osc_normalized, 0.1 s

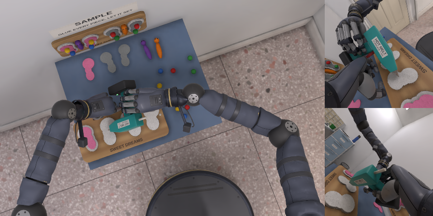R 515 227 906, 14 70 -70, -15 71 69, 22, tips 15 26 125, 21 63 125, 4 63 125, -13 61 122, -29 60 109. L 513 303 834, 0 0 -100, -22 97 1, 18, tips 17 -23 106, 17 -68 108, 6 -43 74, -10 -40 66, -21 -39 60. Base. Camera 318 136 2164, 14 -2 -99, -13 -99 0

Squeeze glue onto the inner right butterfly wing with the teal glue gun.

[0.000, 0.000, 0.000, 0.000, 0.000, 0.000, 0.86, 0.000, 0.000, 0.000, 0.000, 0.000, 0.000, 0.000, 0.000, 0.000, 0.000, 0.000, 0.000, 0.000, 0.000, 0.000, 0.000, 0.000, 0.000, 0.000, 0.000, 0.000, 0.59, 0.000, 0.000, 0.000, 0.000, 0.000, 0.000, 0.000, 0.000, 0.000, 0.000, 0.000, 0.000, 0.000, 0.000, 0.000, 0.000, 0.000, 0.000]
